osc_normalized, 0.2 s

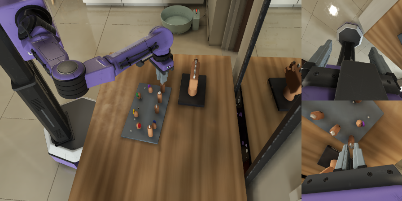R 454 -442 936, 0 0 -100, -19 98 0, 13. L 423 26 1209, 0 0 -100, 0 -100 0, 94. Base. Camera 179 -1066 1716, 19 56 -81, 91 -40 -6

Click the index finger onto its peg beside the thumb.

[-0.004, -0.005, -0.013, -0.005, 0.003, 0.307, 0.72, 0.000, 0.000, 0.000, 0.000, 0.000, 0.000, -1.00, 0.000, 0.000, 0.000]
